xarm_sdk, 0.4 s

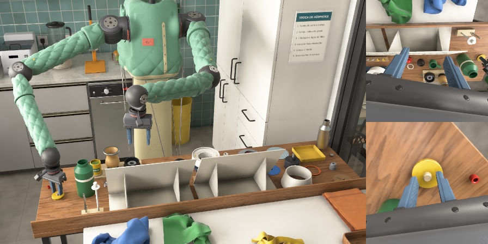R 657 -608 834, 0 0 -100, -65 -76 0, 34. L 918 -211 1232, 0 0 -100, -27 -96 0, 64. Base. Camera 2303 -352 2081, -85 20 -48, 23 97 1
right.set_servo_cartesian([656.5, -608.2, 833.9, -179.9, 0.1, -40.2])
right.set_gripper_position(259)
left.set_servo_cartesian([918.3, -210.5, 1232.5, 180.0, 0.2, -15.5])
left.set_gripper_position(497)
base.move(0.0, 0.0, 0.0)

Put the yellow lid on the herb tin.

right.set_servo_cartesian([656.2, -608.4, 823.5, -179.9, 0.0, -40.2])
left.set_servo_cartesian([918.2, -210.6, 1232.6, 179.9, 0.2, -15.5])
